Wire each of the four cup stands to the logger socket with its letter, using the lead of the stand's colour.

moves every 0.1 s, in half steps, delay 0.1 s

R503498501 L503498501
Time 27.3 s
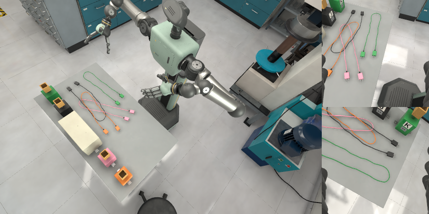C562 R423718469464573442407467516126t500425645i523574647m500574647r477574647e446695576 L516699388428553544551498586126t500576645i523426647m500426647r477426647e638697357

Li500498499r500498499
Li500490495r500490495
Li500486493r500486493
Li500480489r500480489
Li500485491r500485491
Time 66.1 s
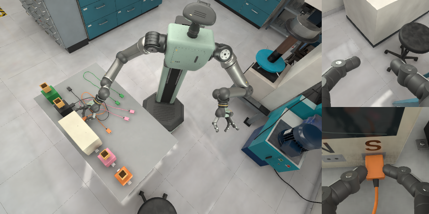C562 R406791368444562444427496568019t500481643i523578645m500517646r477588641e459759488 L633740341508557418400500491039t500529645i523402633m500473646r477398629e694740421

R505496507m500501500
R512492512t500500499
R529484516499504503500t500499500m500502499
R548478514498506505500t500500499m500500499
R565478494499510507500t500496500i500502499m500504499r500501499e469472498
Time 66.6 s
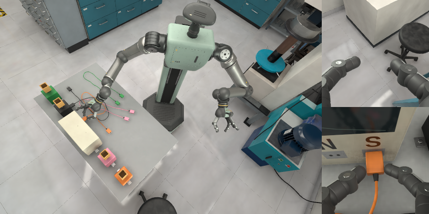C562 R410789370442561445428495570024t500478643i523578645m500519646r477588641e460758491 L633740341508557418400500491039t500529645i523402633m500473646r477398629e694740421

R576486469499514509500t500493501i500512493m500508500r500507495
R578496453504516505500i500517491r500509493
R574502449511518500500i500516490r500508494
R572504445515520494500t500497501i500514490
R570508446519520488500i500506495m500501501r500510492
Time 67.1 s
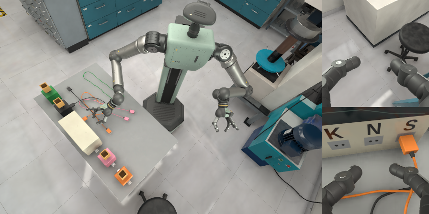C562 R429787360433561457439489579037t500472644i523595636m500527646r477593637e447749469 L633740341508557418400500491039t500529645i523402633m500473646r477398629e694740421

R562518456516516487500i500508493
R540524472510510489500
R520518487506504493500t500499500i500506494
Ri500504496
Ri500504496
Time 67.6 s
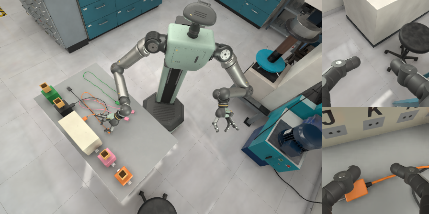C562 R440792351435571472447485584039t500471645i523600632m500528647r477601630e454755455 L633740341507557418400500491039t500529645i523402633m500473646r477398629e694740421

hold
Ri500504496
hold
R500500500
hold
hold
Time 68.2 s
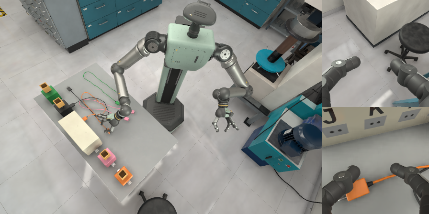C562 R440792351435571471447486584040t500470645i523599632m500528647r477602630e454755455 L633740341508557418400500491039t500529645i523402633m500473646r477398629e694740421

R501514502499500498500
R502530506
R511526515
R519512524500502500500
R527504532
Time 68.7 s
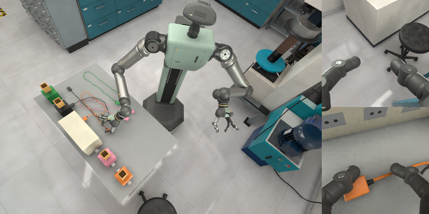C562 R441797352436571471447486584040t500470645i523599632m500528647r477602630e455756456 L633740341508557418400500491039t500529645i523402633m500473646r477398629e694740421

R529502538502500499500
R529502538
R528502536
R528500536
R528496534
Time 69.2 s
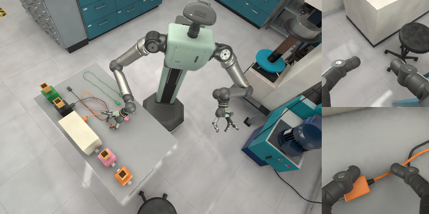C562 R449797361436572471448487584040t500471645i523599632m500528647r477602630e451753460 L633740341508557418400500491039t500529645i523402633m500473646r477398629e694740421

R518482521t500499501
R505466507500498500500
R500460500499490503500
R501466502497482503500t500501500
R499478503494474502500
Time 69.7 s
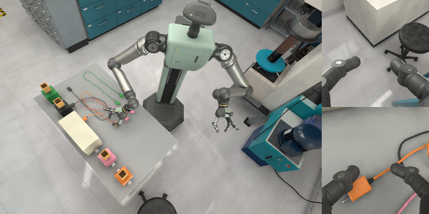C562 R452791365437571469445486582041t500470645i523599632m500528647r477602630e447749462 L633740341508557418400500491039t500529645i523402633m500473646r477398629e694740421

R498490505494466502500
R502494504493462505500
R503494503493462503500
R504494500492462501500e580566590
R501494502493464503500
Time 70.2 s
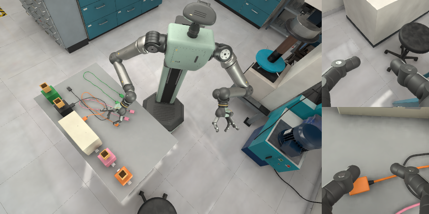C562 R453788364450567445420488559040t500470645i523599632m500528647r477602630e457758484 L633740341508557418400500491039t500529645i523402633m500473646r477398629e694740421

R498492501493462503500e610564559
R499496503492462501500e589546540
R500498504493464499500
R501498502494462501500e494492516
R501500502496462500500
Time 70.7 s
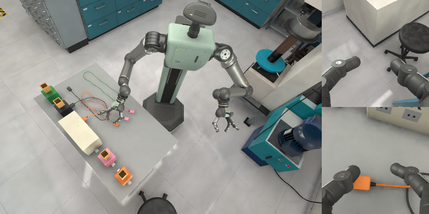C562 R453786364468562428406489532040t500470645i523599632m500528647r477602630e475767494 L633740341508557418400500491039t500529645i523402633m500473646r477398629e694740421

R501500502495462498500
R503500501496462495500
R502502499497462497500
R501502497497462497500e456468495
R502502499497462499500
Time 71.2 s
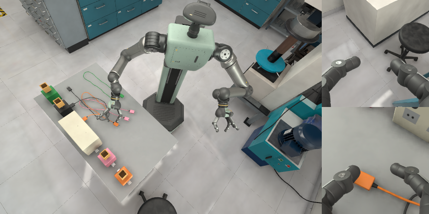C562 R454787364500559419401491493040t500470645i523599632m500528647r477602630e463759496 L633740341507557418400500491039t500529645i523402633m500473646r477398629e694740421

R502502499499462498500
R502502499499462498500
R501502497499462498500
R501504497501462497500
R501504497501462497500
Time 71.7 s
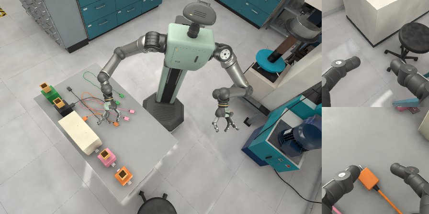C562 R455788363527558423408492462040t500470645i523599632m500528647r477602630e453752491 L633740341508557418400500491039t500529645i523402633m500473646r477398629e694740421

R500504500502462499500
R500504500503462501500
R500502500503462501500
R501502497504462500500
R501504497504462500500
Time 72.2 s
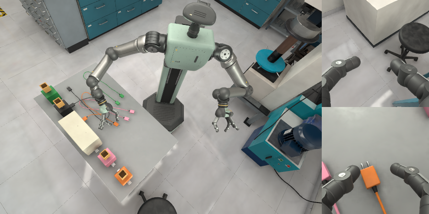C562 R456790363555559441430494428040t500470645i523599632m500528647r477602630e439738473 L633740341508557418400500491039t500529645i523402633m500473646r477398629e694740421

R500504500503464501500
R501502502503468501500e481456425
R500504500503472501500e489458429
R499510503501476502500
R502510504501484502500e502484454
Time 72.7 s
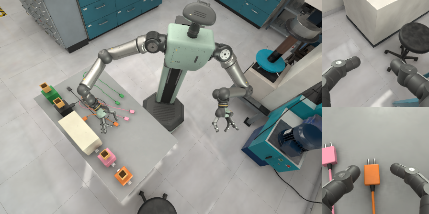C562 R456792363570560462455496411040t500470645i523599632m500528647r477602630e435727454 L633740341508557418400500491039t500529645i523402633m500473646r477398629e694740421

hold
hold
hold
hold
R503498501
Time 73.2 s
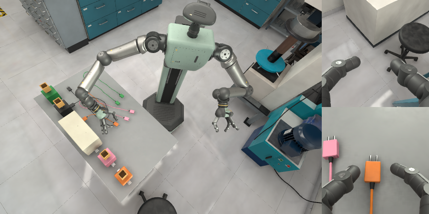C562 R456793363572561466460496409040t500470645i523599632m500528647r477602630e435726452 L633740341508557418400500491039t500529645i523402633m500473646r477398629e694740421

R503502503501502502500t500501500i500504497m500499500
R503510507501508502500t500506499i500503498m500491498r500499500
R503516512501512502500t500502500i500503497m500498500r500501499
R502522510500512500500r500502498
R501522506498508501500t500502500m500500501r500503497
